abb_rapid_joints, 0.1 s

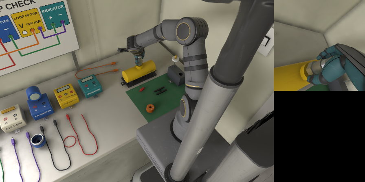R joints 27 35 36 104 -76 50 108, 540 -60 132, 0 0 -100, 59 -80 0, 45, tips 12 10 105, 17 68 105, 4 68 106. Torso joints 579. Base. Camera -177 400 882, 54 -34 -77, -52 -85 0
MoveAbsJ [27.1,35.1,35.8,104.0,-75.6,50.3,107.9], vmax, fine, tool0;
g_MoveTo 45.4;
Set_thumb [12.4,10.1,104.6];
Set_index [17.4,68.3,105.4];
Set_middle [3.9,67.8,105.5];
Set_torso [579.5];
Set_base [0.0,0.0,0.0];

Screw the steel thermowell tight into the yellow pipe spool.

MoveAbsJ [41.5,30.8,40.9,112.8,-81.8,23.4,79.4], vmax, fine, tool0;
g_MoveTo 45.2;
Set_index [17.4,68.5,105.4];
Set_middle [3.9,67.9,105.5];
Set_base [0.1,-0.1,0.0];
